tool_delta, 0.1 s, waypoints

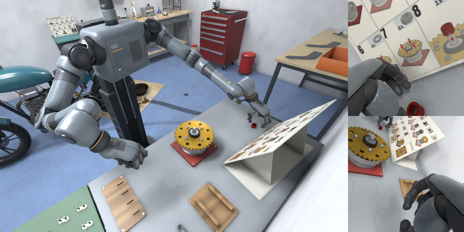R -170 478 313, 0 100 0, 100 0 0, 7, tips 17 30 108, 25 63 109, 6 44 74, -13 40 67. L 413 631 638, 2 100 -1, -80 2 59, 49, tips 17 -14 124, 27 -79 124, 6 -79 125, -13 -40 67. Base. Camera 668, -4 66 75, 100 6 0

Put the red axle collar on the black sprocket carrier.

R500499500500500500501t500500500i500500500m500500500r500500500 L499506507500500500493t500496500i500502501m500503500r500500499 B500500500
